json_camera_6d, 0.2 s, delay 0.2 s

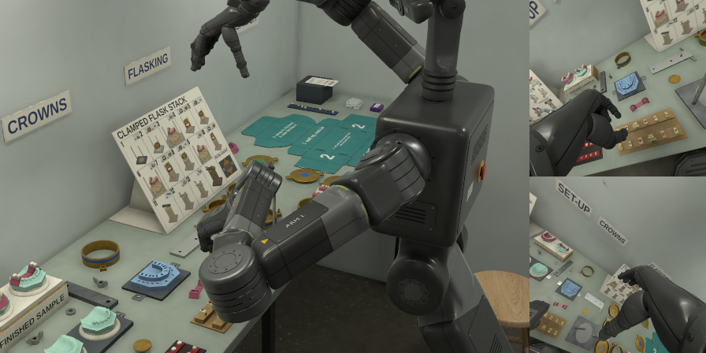R -94 -225 1477, 0 90 43, -90 -19 40, 96, tips 15 -12 123, 21 106 124, 4 106 125, -13 107 122, -28 104 102. L -91 162 1517, 8 86 51, 95 9 -30, 12, tips 15 -28 124, 15 -66 125, 6 -44 75, -10 -40 66, -21 -39 59. Base. Camera 944, 0 -90 -43
{"right": {"position": [-0.094, -0.225, 1.477], "rotation": [-0.446, 0.390, -0.806, -0.895, -0.191, 0.402], "gripper": 0.096, "thumb": [0.015, -0.012, 0.123], "index": [0.021, 0.106, 0.124], "middle": [0.004, 0.106, 0.125], "ring": [-0.013, 0.107, 0.122], "little": [-0.028, 0.104, 0.102]}, "left": {"position": [-0.091, 0.162, 1.517], "rotation": [0.303, -0.505, 0.808, 0.950, 0.092, -0.299], "gripper": 0.012, "thumb": [0.015, -0.028, 0.124], "index": [0.015, -0.066, 0.125], "middle": [0.006, -0.044, 0.075], "ring": [-0.010, -0.040, 0.066], "little": [-0.021, -0.039, 0.059]}, "base": [0.000, 0.000, 0.000]}

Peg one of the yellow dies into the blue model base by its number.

{"right": {"position": [-0.094, -0.225, 1.477], "rotation": [-0.445, 0.391, -0.806, -0.895, -0.191, 0.402], "gripper": 0.096, "thumb": [0.015, -0.012, 0.123], "index": [0.021, 0.106, 0.124], "middle": [0.004, 0.106, 0.125], "ring": [-0.013, 0.107, 0.122], "little": [-0.028, 0.104, 0.102]}, "left": {"position": [-0.079, 0.143, 1.543], "rotation": [0.432, -0.407, 0.805, 0.902, 0.181, -0.392], "gripper": 0.011, "thumb": [0.015, -0.028, 0.124], "index": [0.015, -0.066, 0.125], "middle": [0.006, -0.044, 0.075], "ring": [-0.010, -0.040, 0.066], "little": [-0.021, -0.039, 0.059]}, "base": [0.000, 0.000, 0.000]}
